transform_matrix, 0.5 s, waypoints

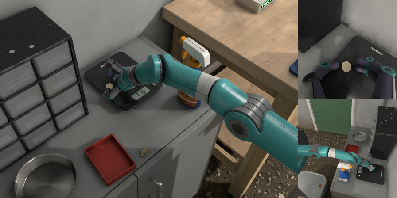R 168 -716 28, 29 -71 -65, -81 -54 23, 33, tips 0 -24 108, 10 23 109, -10 23 109. Camera 533 -153 764, -44 -45 -77, -73 68 2
matrix: 0.509 -0.812 0.285 0.168 -0.458 -0.536 -0.709 -0.716 0.729 0.230 -0.645 0.028; gripper: 0.033; thumb: 0.000 -0.024 0.108; index: 0.010 0.023 0.109; middle: -0.010 0.023 0.109

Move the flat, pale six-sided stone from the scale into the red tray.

matrix: 0.508 -0.812 0.286 0.169 -0.458 -0.536 -0.709 -0.717 0.729 0.230 -0.645 0.021
